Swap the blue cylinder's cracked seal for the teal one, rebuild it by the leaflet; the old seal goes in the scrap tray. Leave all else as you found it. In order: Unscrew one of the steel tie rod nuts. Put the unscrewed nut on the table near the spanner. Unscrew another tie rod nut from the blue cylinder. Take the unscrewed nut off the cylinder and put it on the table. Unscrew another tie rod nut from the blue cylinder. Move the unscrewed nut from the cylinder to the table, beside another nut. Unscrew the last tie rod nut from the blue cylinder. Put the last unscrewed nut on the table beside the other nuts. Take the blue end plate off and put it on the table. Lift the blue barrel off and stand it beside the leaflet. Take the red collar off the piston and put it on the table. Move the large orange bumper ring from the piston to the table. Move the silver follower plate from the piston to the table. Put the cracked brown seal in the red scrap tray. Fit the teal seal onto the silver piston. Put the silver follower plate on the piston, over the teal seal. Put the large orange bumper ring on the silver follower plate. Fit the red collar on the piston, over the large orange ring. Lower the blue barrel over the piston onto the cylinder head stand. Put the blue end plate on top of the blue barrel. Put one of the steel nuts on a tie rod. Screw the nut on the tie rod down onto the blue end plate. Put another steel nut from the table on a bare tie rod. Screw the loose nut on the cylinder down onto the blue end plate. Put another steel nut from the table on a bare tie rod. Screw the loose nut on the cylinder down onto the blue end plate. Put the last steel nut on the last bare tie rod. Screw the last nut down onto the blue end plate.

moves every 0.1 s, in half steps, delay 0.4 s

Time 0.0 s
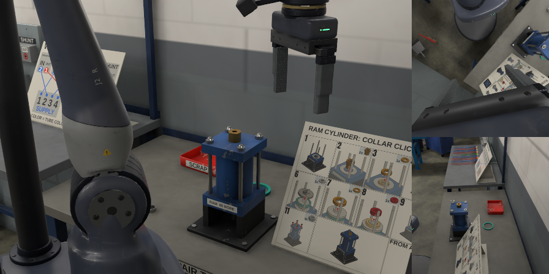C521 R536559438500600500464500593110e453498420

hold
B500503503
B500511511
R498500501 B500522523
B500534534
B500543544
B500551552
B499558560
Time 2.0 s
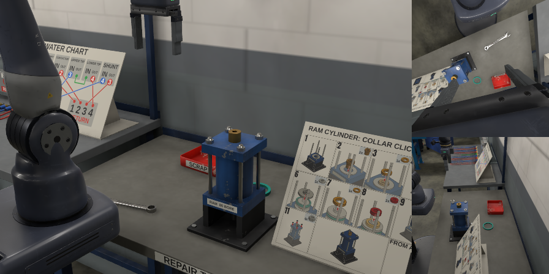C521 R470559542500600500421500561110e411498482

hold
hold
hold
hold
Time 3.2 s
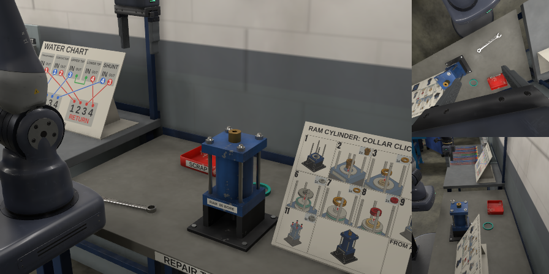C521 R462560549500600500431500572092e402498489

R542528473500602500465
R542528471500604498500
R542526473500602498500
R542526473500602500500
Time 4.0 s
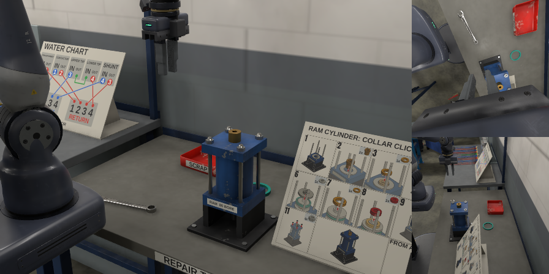C521 R480572537500600500566500575025e407497495

R544536471500600498500
R542550471500592500500
R540564473500578500500
R533568480500546498500
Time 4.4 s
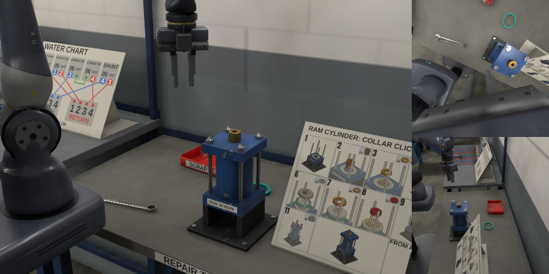C521 R489578532499600500600501507025e414498498

R519560487500516498500
R509544491
R508530493
R504516496
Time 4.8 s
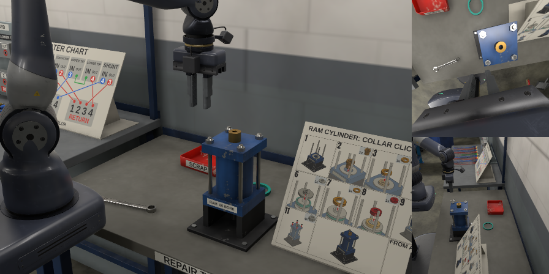C521 R498591526499600500585501447025e423499501

hold
hold
hold
hold
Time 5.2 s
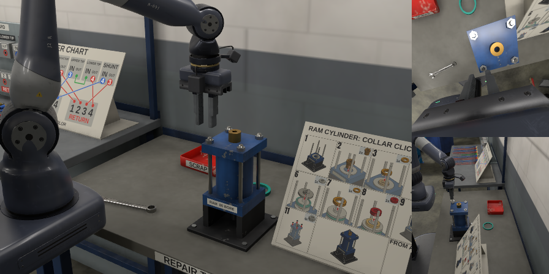C521 R501600524500600500583500445025e429500502

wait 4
R506516498
R510530495500502500500
R510534495
R506528498500502500500
R502526498
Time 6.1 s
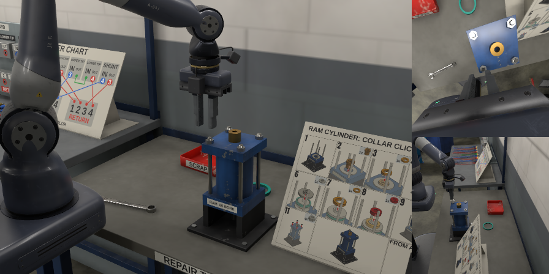C521 R501600524500600500583500445025e429500502

R500522500
R500512500
hold
hold
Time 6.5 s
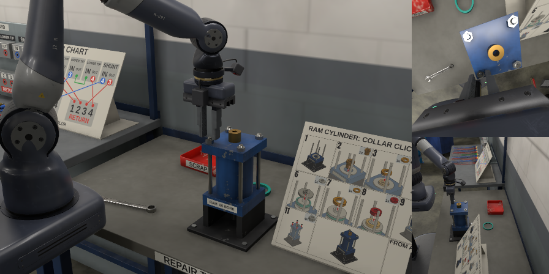C521 R502607523500600500583500444025e434501503

R498498498500500500483
hold
hold
R500500500
hold
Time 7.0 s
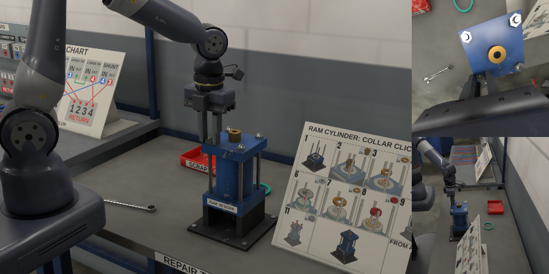C521 R503609523500600500583500444025e436502504

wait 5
R500500500500456500500
R500500500500414500500
R500500500500398500500
R500500500500396500500
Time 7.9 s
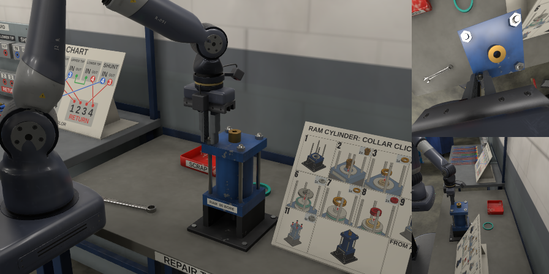C521 R503609523500600500583500444016e436502504

R500500500500396500500
R500500500500396500500
R500500500500398500500
R500500500500396500500
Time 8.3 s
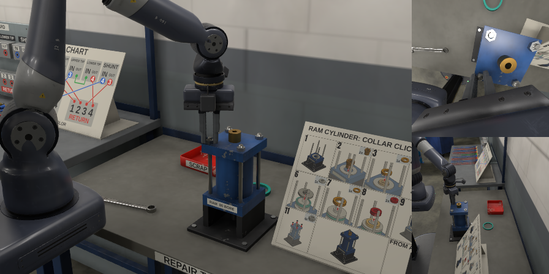C521 R503609523500600500600500501016e436502504

R500500500500396500500
R500500500500396500500
R500500500500396500500
R500500500500398500500
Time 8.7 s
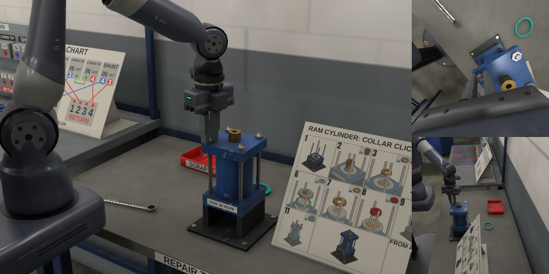C521 R503609523500600500570500571016e436502504

R500500500500396500500
R500500500500398500500
R500500500500398500500
R500500500500396500500
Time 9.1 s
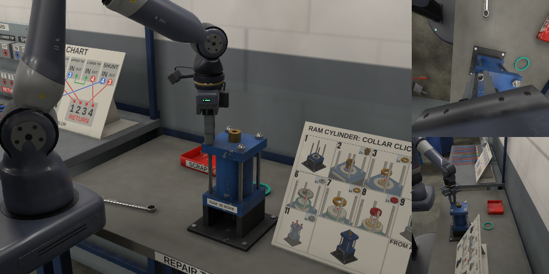C521 R503609523500600500499500600016e436502504

R500500500500394500500
R500500500500396500500
R500500500500396500500
R500500500500396500500
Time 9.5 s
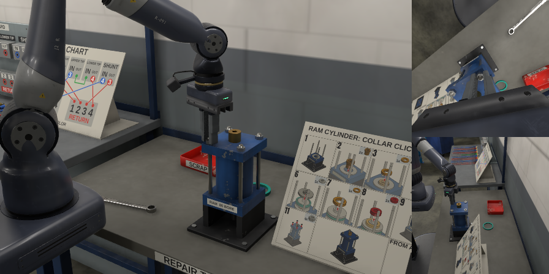C521 R503609523500600500430500571016e436502504

R500500500500396500500
R500500500500396500500
R500500500500396500500
R500500500500398500500
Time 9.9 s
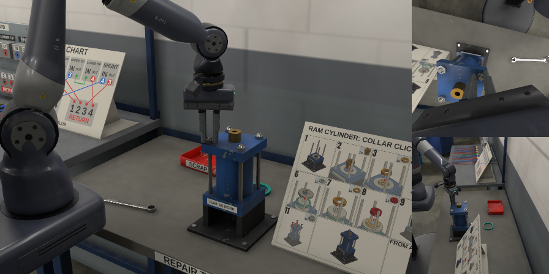C521 R503609523500600500400500500016e436502504

R500500500500398500500
R500500500500396500500
R500500500500396500500
R500500502500404500510
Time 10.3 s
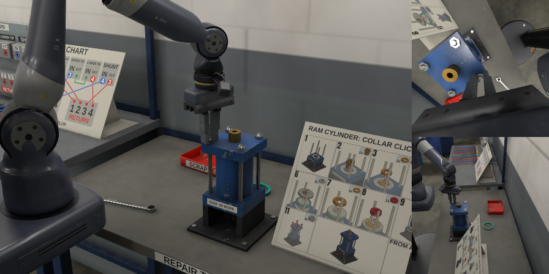C521 R503609523500600500429500429016e436502504

R500500502500440500508
hold
hold
R498500498500508500500
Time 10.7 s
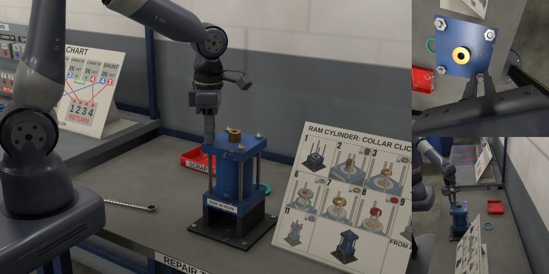C521 R503609523500600500499500400018e436502504

R500500498502544500500
R500498498502584500500
R500498498500604500500
R498500500500606500500
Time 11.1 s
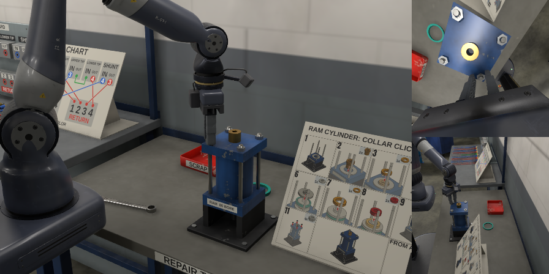C521 R503609523500600500515500401024e436502504

R500500500500608500500
R500500500500608500500
R500500498500608502500
R498500498500608502500
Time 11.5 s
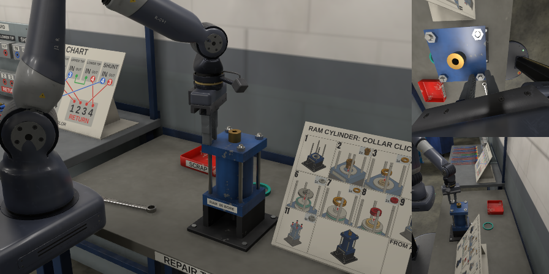C521 R503609523500600500455500411024e436502504

R500500500500608500500
R500498500500606500500
R500498500500608500500
R500500500500608500500
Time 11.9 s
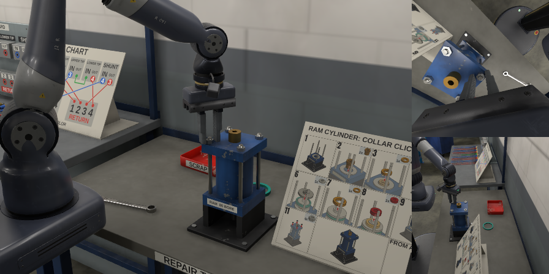C521 R503609523500600500404500471024e436502504

R498500500500606500500
R498500498500606500500
R500500498500606500500
R500500500500606500500
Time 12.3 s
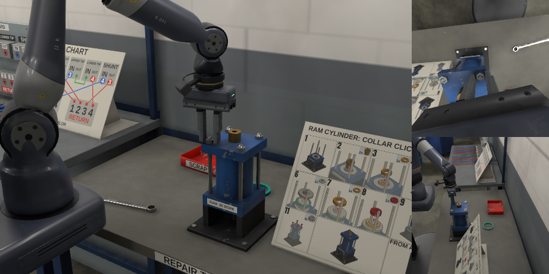C521 R503609523500600500413500549024e436502504

R500498500500606500500
R500498500502606500500
R500500500502608500500
R498500500500606502500
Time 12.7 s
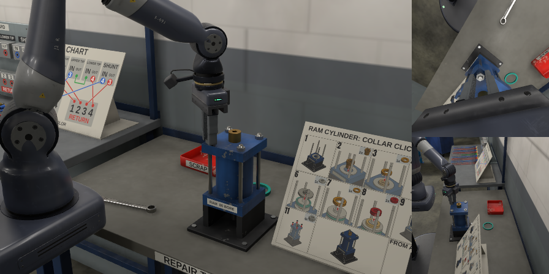C521 R503609523500600500475500597024e436502504

R498500500500606502500
R500500500500608500500
R500500498500606500500
R500498498500606500500
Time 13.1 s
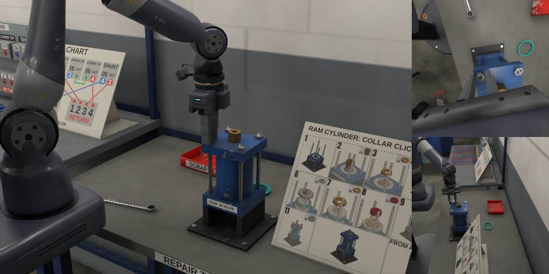C521 R503609523500600500552500585024e436502504

R500498500500606500500
R500500500500598500500
R500500500500562500500
R500500498500522500500
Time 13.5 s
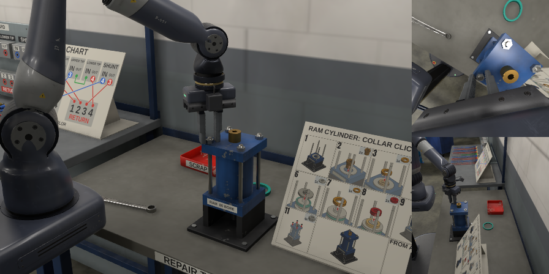C521 R503609523500600500598500521024e436502504

hold
hold
hold
R498498500500500500488
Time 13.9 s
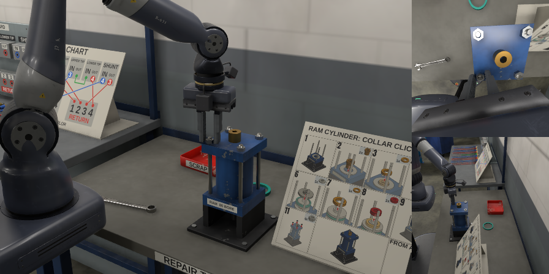C521 R503609523500600500594500465024e436502504

hold
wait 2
R500500500500476500500
R500500500500432500500
R500500500500402500500
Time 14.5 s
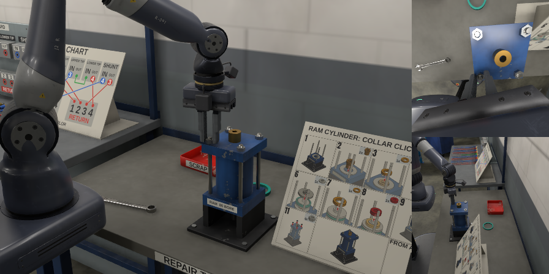C521 R503609523500600500593500464018e436502504

R500500500500396498500
R500500500500396498500
R500500500500394500500
R500500500500392500500
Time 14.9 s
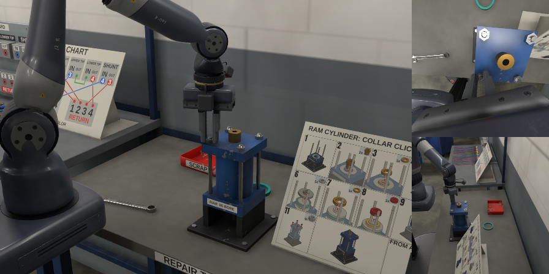C521 R503609523500600500599500487017e436502504

R500500500500392500500
R500500500500394500500
R500500500500392500500
R500500500500394500500
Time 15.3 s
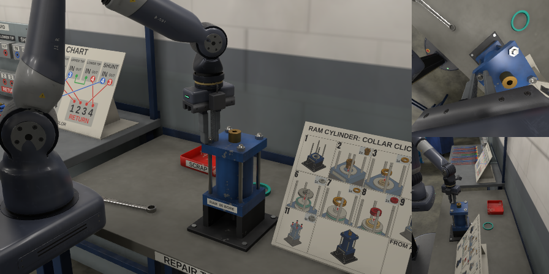C521 R503609523500600500579500561017e436502504

R500500500500392500500
R500500500500392500500
R500500500500394500500
R500500500500394500500
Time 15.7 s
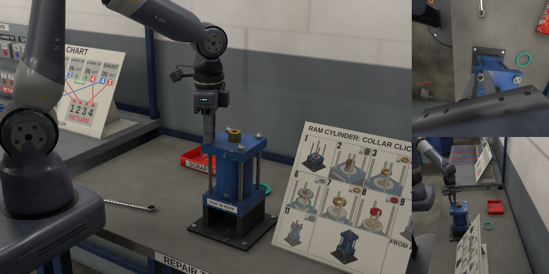C521 R502609523500600500510500600017e436502504

R500500500500394500500
R500500500500394500500
R500500500500392500500
R500500500500394500500
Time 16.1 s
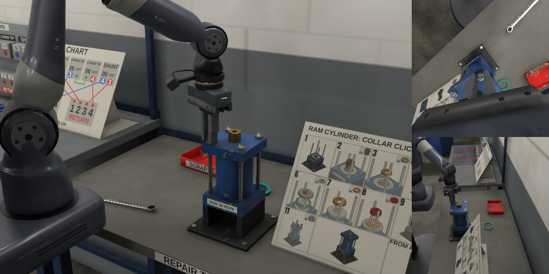C521 R502609523500600500435500576017e436502504

R500500500500392500500
R500500500502394500500
R500500500502392500500
R500500500500392500500
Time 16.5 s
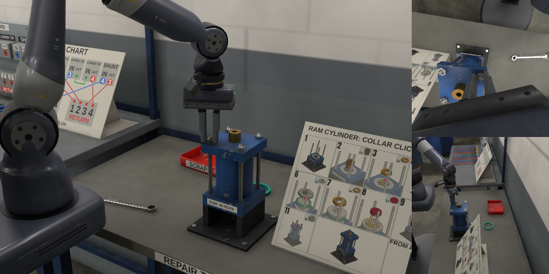C521 R503609523500600500400500506017e436502504

R500500500500392498500
R500500500500394498500
R498500500500394500500
R498500502500416500510
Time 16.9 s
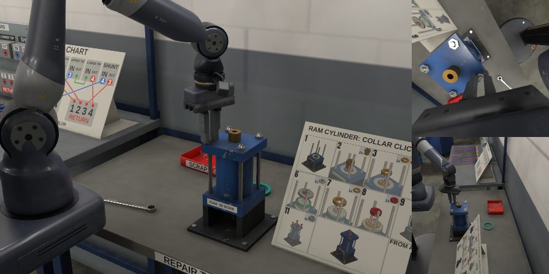C521 R503609523499600500426500432017e436502504

R498500502500460500508
hold
hold
R500500498500524500500
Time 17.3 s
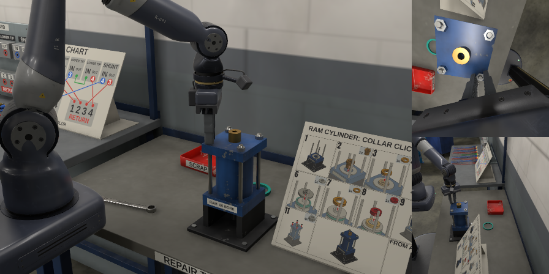C521 R503609523500600500498500400017e435502504

R500500498500566500500
R500500498500598500500
R500498498500606500500
R500498500500606500500
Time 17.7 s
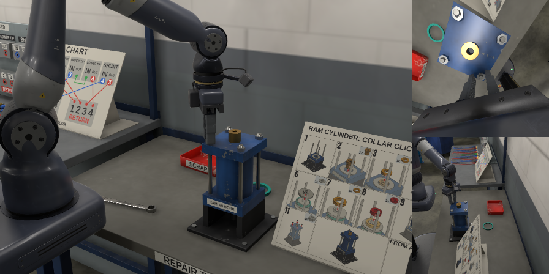C521 R502609523500600500516500401025e435502504

R500500500500608500500
R500500500500606500500
R500500500500608500500
R500500500500606500500
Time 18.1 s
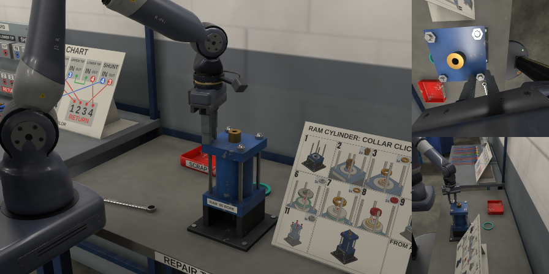C521 R502609523500600500455500411025e435502504

R500500498500606500500
R500498498500606500500
R498498500500608500500
R498500500500606500500
